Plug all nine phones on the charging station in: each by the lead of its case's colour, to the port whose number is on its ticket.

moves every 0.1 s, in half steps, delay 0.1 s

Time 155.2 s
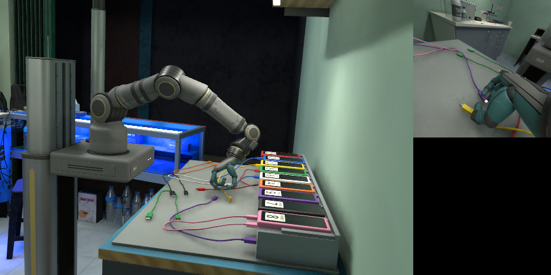C510 R519590536518586452402512484008t514525591i515554592m505536562e471507556

R488492508502500495500
hold
hold
hold
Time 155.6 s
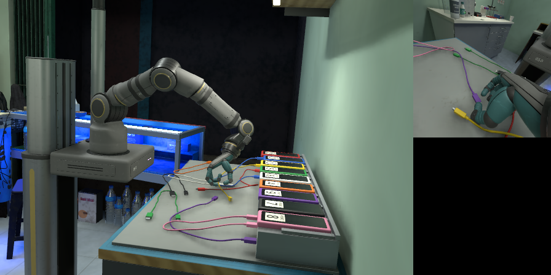C510 R518589537520586453402514484008t514525591i515554592m505536562e469504555

R502514481501502502500t500502500i500498500
R505530464501504502500t500502499i500498499
R506544462t500501500i500498500
R505544473500502500500t500501499i500498499
R505530487t501504498i501496498m500500498
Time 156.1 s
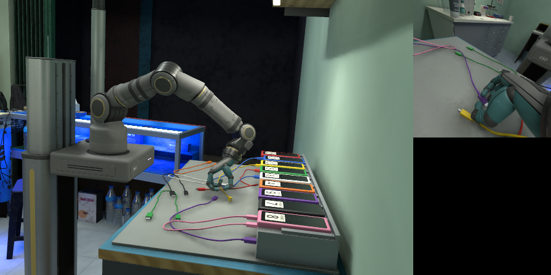C510 R519594532518586453402513486006t514526590i515553591m505536562e471510554

R506514495t500499500i500499500m500500501
R508504498t500501500i500498500m500501500
R507500501t500499501i500502501m500501501
R507500501i500502501
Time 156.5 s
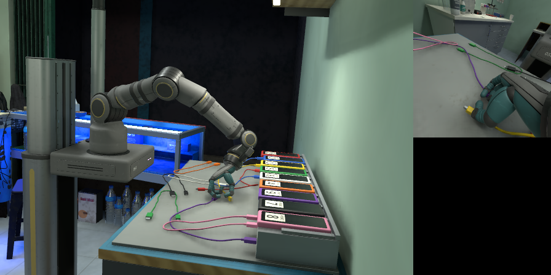C510 R520597532518586452402513486003t515527590i515550591m506537562e472512554

R507500501
R506500499i499501501
R506500499
R506500499
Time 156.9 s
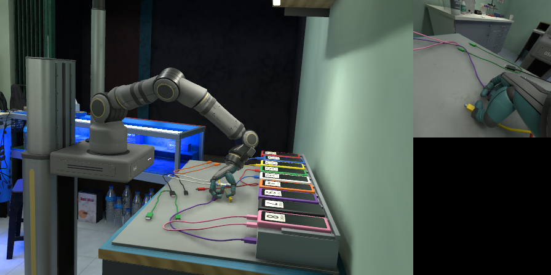C510 R521597532518586452402513486005t515527590i515553592m506537562e473512554

R506500499t500499501
R507500501
R507502501t499498501
R507502501
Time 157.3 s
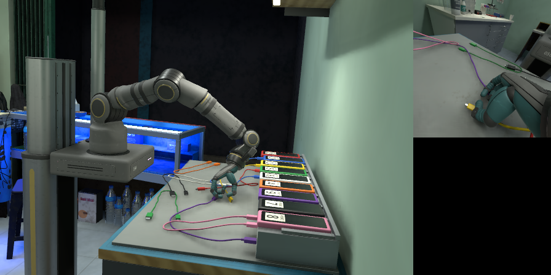C510 R522597532518586452402514487004t515528590i515553592m506537562e473513555

R506502499
R506502499t498497502
R506502499i500499499
R507502501t499498502
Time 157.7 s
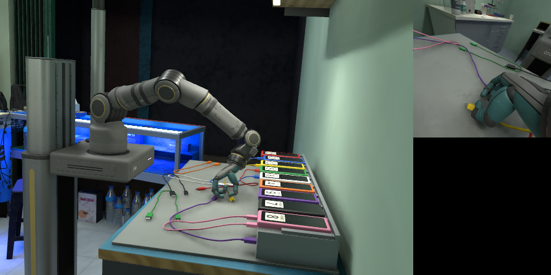C510 R523597532519586453402514486006t515526591i515553592m506537562e474514555

R507502501
Rt500500499
R506500499t500501499
hold
